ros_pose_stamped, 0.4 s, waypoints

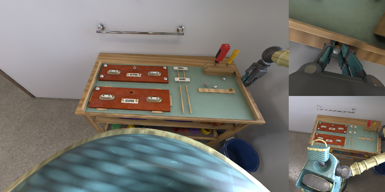R 840 -542 24, -1 -1 -100, 98 17 -1, 22. Base. Camera 121 15 695, 55 13 -82, 22 -97 0
pose: {position: {x: 0.8401, y: -0.5421, z: 0.0244}, orientation: {x: -0.643, y: -0.766, z: 0.008, w: 0.000}}
gripper: {position: 0.0216}
base: {forward: 0.0000, left: 0.0000, turn_left: 0.000}

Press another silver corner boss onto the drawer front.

pose: {position: {x: 0.8300, y: -0.5179, z: 0.0843}, orientation: {x: -0.643, y: -0.766, z: 0.005, w: -0.003}}
gripper: {position: 0.0004}
base: {forward: 0.0001, left: 0.0000, turn_left: 0.001}
